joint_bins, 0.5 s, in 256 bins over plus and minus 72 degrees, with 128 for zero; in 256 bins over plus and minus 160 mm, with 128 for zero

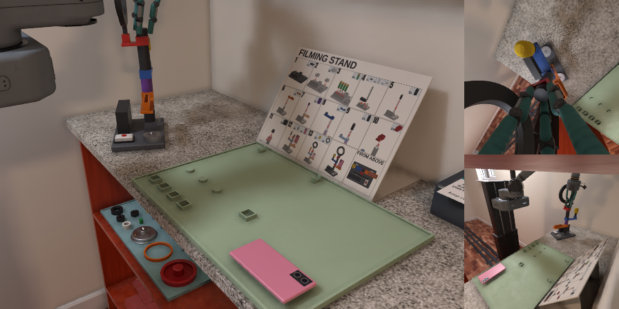R joints 5 -48 40 75 -10 80 119, 486 324 1205, -16 13 -98, 96 -22 -18, 31. Torso joints 980. Camera -2 -810 1386, 52 74 -43, 82 -57 -1

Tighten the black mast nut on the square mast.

134 119 118 146 136 105 187 92 128
